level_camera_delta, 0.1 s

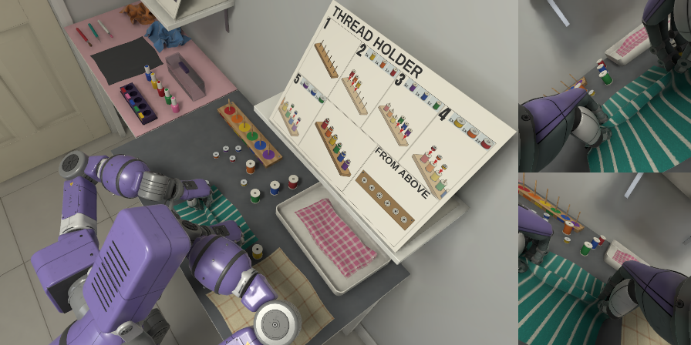R -88 1031 459, 4 100 3, 86 -5 52, 0, tips 15 42 123, 20 55 125, 4 54 124, -13 52 121. L -175 1063 596, 4 100 2, -86 5 -51, 0, tips 16 -41 123, 21 -55 125, 4 -55 124, -13 -51 122. Base. Camera 1081, 0 83 56, 100 0 0

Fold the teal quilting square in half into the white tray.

Rt500505498i500496499m500500500r500500500 L500496500t501493497i499505498m500501500r500500500 B500500500
